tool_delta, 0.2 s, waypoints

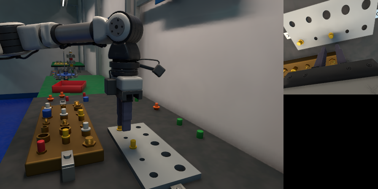R -39 176 433, 0 100 -1, 41 -1 -91, 26. Base. Camera 256, 1 23 97, 100 -3 0

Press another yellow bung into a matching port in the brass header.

R520505513500501500500
